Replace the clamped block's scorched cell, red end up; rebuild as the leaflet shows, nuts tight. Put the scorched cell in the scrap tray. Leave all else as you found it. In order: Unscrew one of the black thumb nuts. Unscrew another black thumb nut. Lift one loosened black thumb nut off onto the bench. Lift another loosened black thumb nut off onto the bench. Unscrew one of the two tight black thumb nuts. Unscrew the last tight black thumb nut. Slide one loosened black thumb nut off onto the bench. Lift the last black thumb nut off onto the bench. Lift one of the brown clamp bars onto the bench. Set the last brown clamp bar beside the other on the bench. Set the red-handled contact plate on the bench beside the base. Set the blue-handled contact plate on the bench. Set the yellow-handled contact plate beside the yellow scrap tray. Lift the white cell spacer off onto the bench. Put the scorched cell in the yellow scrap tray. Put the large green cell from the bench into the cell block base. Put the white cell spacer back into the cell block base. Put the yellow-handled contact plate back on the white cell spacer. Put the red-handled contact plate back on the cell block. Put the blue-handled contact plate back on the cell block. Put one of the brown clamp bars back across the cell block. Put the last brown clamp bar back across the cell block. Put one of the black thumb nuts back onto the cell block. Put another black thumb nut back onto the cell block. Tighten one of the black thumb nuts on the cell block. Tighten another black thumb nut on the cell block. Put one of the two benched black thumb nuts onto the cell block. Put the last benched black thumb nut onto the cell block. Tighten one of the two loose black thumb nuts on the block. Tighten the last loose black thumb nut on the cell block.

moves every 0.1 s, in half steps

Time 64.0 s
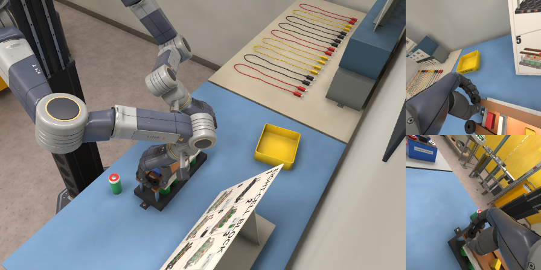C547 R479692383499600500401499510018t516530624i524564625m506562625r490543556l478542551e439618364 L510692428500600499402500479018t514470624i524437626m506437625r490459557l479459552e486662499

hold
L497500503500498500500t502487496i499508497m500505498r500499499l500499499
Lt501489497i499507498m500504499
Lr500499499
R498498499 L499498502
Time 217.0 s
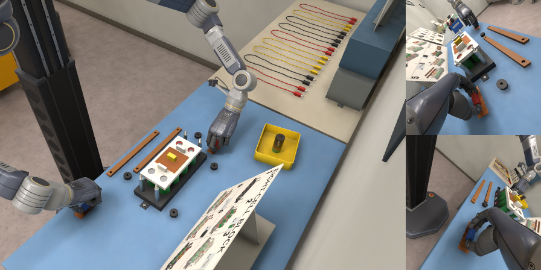C547 R428716378501600500555500584025t515526625i524567625m506566626r490540566l479539560e346641370 L525716442500600500556500583026t515474625i524433626m506433625r490460566l479461559e508637524

Rt500499500i500495500 Lm500504500
Rt500506499i499499500m500496499 Lt500495499i500503499m500500499
Rt501512497i499497499m500493498r500500497l500500498 Lt501490498i500506499m500502498r500500498l500500499
R497498501t501511498i499498499l500500497 L497496501t501489498i499506499r500500497l500500497
R497494501t501510497r500500497 L497492501t501489498i499506499m500504499
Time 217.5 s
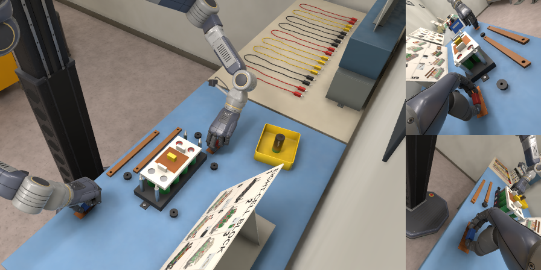C547 R428716378501600500555500584024t515527625i524566625m506565626r490540563l479539557e346641370 L525716442500600500556500583023t515471624i524433626m506434625r490460564l479461557e508637524

R499482502500498500500t501510497i500496498r500500497l501500497 L499482502i499507498r500500497l501499497
R501466503r500500497 L497468501i499508498r500500497e509480505
R507444505500494500500t500511498i499495499m500494498r500500497l501501498 L494446498500504500500t502491498i498509498l501499498e514468507
R516422508500486500500r500500497l500500498 L493422497500512500500t503490498i498509498r500500497l500500498e519460505
R533414514500468500500t502510497i498492498l500500498 L482408491500530500500t503489497i498510497l500500498e525454490
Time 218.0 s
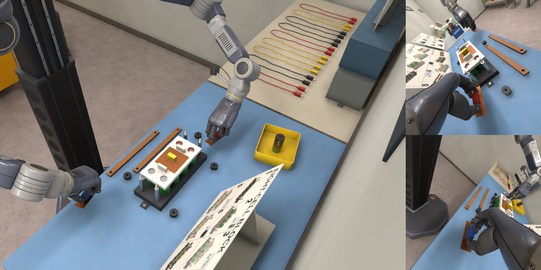C547 R431701379501600500547500588019t514530624i524568626m506561624r490540559l479539554e346636366 L524701441500600500562500578021t514470624i524433626m506437624r490460560l479460554e511630526

R558418522500448500500t502511497i499490497r500501498l500500498 L467404479500554500500t503487496i498511497m500502499r500499497l500500498e531452463
R579434528499430502500r500501498l500501498 L455420471500572500500l500499498e534456432
R591458532499420502500t502512497i499489497m500497499 L451450467502582501500r500499498e528468408
R596478536500416500500 L447474465502588501500i499512497r499499498l500499499e518478394
R597490538500414500500t503512497r499501499l500501499 L444488466499590502500m500501500e509486384
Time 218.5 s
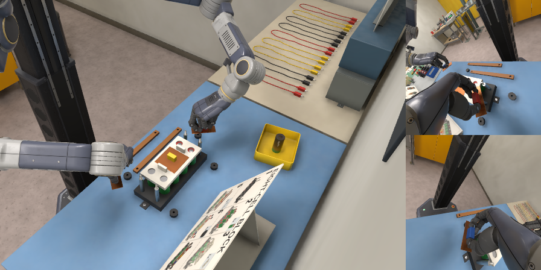C547 R454689386500600500478500598017t514531624i525567625m506559624r491540557l479540552e385629348 L511686432500600500599500516020t514470624i525433626m506438624r490458557l478459551e518620508

R596496540500412500500 L444496468499590502500e498488386
R594500539501416498500 L445504469500584500500r500498499e488490389
R587502537501424498500t504512497i498489497m500500501r500502499l500501500 L453508472501576498500e481490401
R566504529498440499500 L463512480501560498500e480498422
R544506519498458499500 L473514486500540500500e482502446
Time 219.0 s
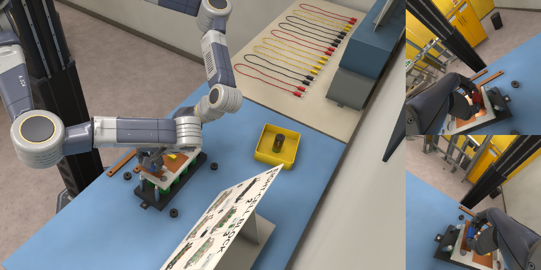C547 R477689395499600500421500561017t515531624i525567625m506559624r490543556l478542551e429623358 L499689425500600500586500449019t514469624i525433626m506438624r490457556l478459551e515617481

R522504510499478497500 L485512494500520500500t504488497i497513496
R505502504499492497500 L494506500500506500500
hold
R497500501
hold
hold
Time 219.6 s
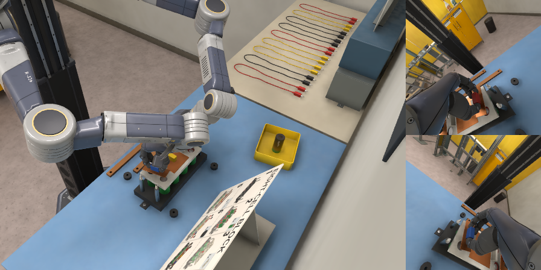C547 R479690395501600500417501556017t515531624i525567625m506559624r490543556l478542551e433622361 L498690424500600500583500444019t514470624i524433626m506438624r490457556l478459551e514618478

R499498502502508501500 L500498500502492501500
R502498501506516502500 L500500500501486503500t504487497m500499501
R503500499506518502500 L498500499501484503500
R503502499506518502500 L501500498501484503500
R502502501506516500500 L501504498501486503500
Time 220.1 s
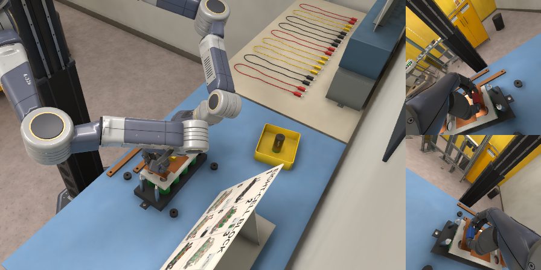C547 R480691395499600504425497566017t515531624i525567625m506559624r490543556l478542551e432624361 L499690424498600501589502454020t515470624i524433626m506438624r490457556l478459551e514619479

R500506500504514501500 L500510500502490501500
R500512500502508501500t504512497i497488497 L497514501502494501500
R499516502 L497516501
R497518501 L497516501
R497516501 L499514504
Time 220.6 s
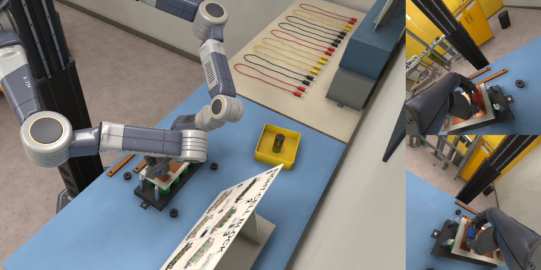C547 R480694395499600506429495570018t516530624i523568626m506559624r490543556l478542551e431627361 L499695423497600503591504459020t515470624i524433626m506438624r490457556l478459551e513622479

R497510503 L497510503
R499504504 L497504501
R499502502
hold
hold
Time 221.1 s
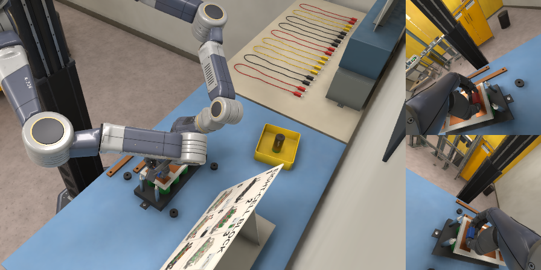C547 R480696395499600506429495570017t516530624i523568626m506558624r490543556l478542551e431628362 L499696423497600502591504459020t515470624i524433626m506438624r490457556l478459551e512623478

Rt502509498i499490498m500501500 L497500501t504490497i498510497
Rt501503499i500497499 Lt501497499i499503499
Rt500499500i500501500 Lt500501500i500499500m500499500
Rt500498500i500502500m500502500 Lt500502500i500498500m500497500
Rt500497500i499503500m500504500 Lt500503500i500497500m500496500
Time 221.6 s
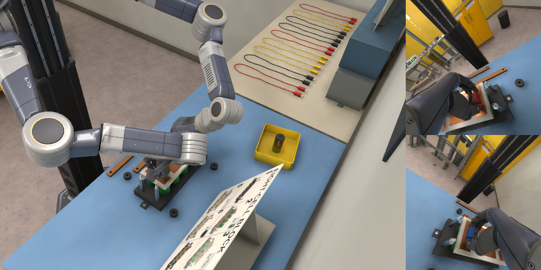C547 R480696395499600506429495570020t515529624i524569626m506559624r490543556l478542551e431628362 L499696423497600502591504459023t515472624i524431626m506437624r490457556l478459551e512623479

Rt500496500i499504500m500506501 Lt500504500i500496500m500494501
Rt500492500i500508500m500516501r500498504l501498502 Lt500509500i500493500m500488501r500502504l500501502
Rt500493500i500504500m500519502r500499504l500499503 Li500496500m500487501r500501503l500502505
Ri500501500m500518501r500498507l501498506 L497498501m500488501r500502507l500501504
Rm500511501l500499504 Lm500495500r500501504
